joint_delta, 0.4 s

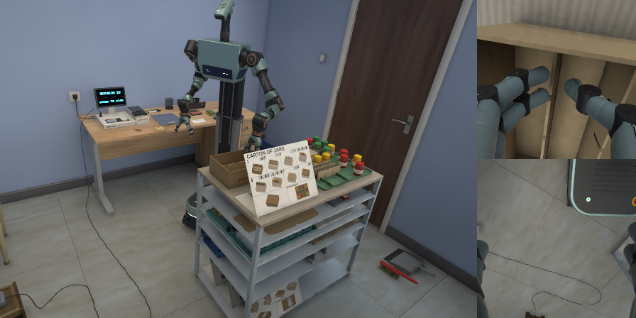R joints -52 11 113 8 -60 -90, 97 -278 802, 0 1 -100, -9 100 1, 126, tips 0 -75 146, 12 74 147, -12 74 147. L joints 7 38 85 46 -97 -116, 432 439 952, -6 -14 -99, 40 90 -15, 13, tips 0 16 145, 12 -14 146, -12 -14 146. Torso joints 886. Base. Camera 1970 1059 1751, -81 -37 -45, -45 89 9

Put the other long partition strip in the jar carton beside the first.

Ri500500500m500500500 L593428432313526426501t500500500i500500500 B500500500
